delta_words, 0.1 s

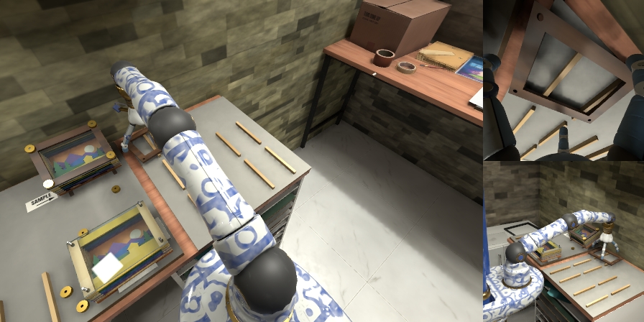R -334 615 627, 1 100 0, 69 0 72, 142, tips 0 -99 135, 86 50 135, -86 50 135. Base. Camera 664, 0 77 64, 100 0 0

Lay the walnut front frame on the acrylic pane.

R left 6 down 1 away 3 tipaway 0t500500500i500500500m500500500 B500500500
